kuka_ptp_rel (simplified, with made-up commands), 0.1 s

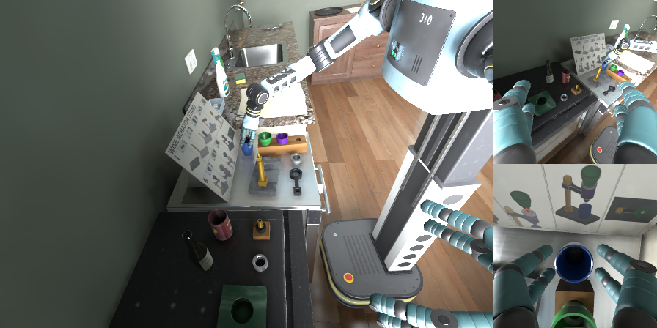R joints 37 36 -52 81 38 -67 125, 569 -235 77, 35 0 -94, 0 -100 0, 56, tips 19 -36 131, 19 36 131, -19 36 131, -19 -36 131. L joints -36 42 71 106 -57 93 -144, 323 466 400, 64 -68 -36, -69 -71 11, 112, tips 19 66 131, 19 -66 131, -19 -66 131, -19 66 131. Torso joints 870. Base. Camera 470 578 677, 11 -73 -67, -99 -1 -15

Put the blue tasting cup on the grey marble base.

R: PTP_REL {A1 -0.06, A2 -0.19, A3 -0.02, A4 -0.24, A5 -0.14, A6 0.15, A7 -0.01}
R: GRIP(46.6)
